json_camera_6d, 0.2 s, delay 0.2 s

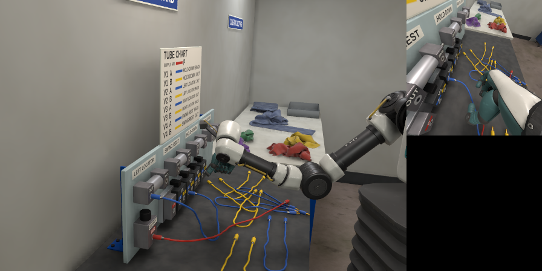R 30 143 1304, -45 84 31, 45 -9 89, 27, tips 16 18 106, 16 76 107, 7 44 74, -10 41 66, -21 39 60. Base. Camera 1510, 3 -96 -26
{"arm": {"position": [0.030, 0.143, 1.304], "rotation": [-0.772, -0.538, 0.338, 0.449, -0.085, 0.889], "gripper": 0.027, "thumb": [0.016, 0.018, 0.106], "index": [0.016, 0.076, 0.107], "middle": [0.007, 0.044, 0.074], "ring": [-0.010, 0.041, 0.066], "little": [-0.021, 0.039, 0.060]}, "base": [0.000, 0.000, 0.000]}

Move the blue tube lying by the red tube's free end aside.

{"arm": {"position": [0.030, 0.142, 1.303], "rotation": [-0.772, -0.539, 0.338, 0.450, -0.086, 0.889], "gripper": 0.027, "thumb": [0.016, 0.018, 0.106], "index": [0.016, 0.076, 0.107], "middle": [0.007, 0.044, 0.075], "ring": [-0.010, 0.041, 0.066], "little": [-0.021, 0.039, 0.060]}, "base": [0.004, 0.014, -0.240]}
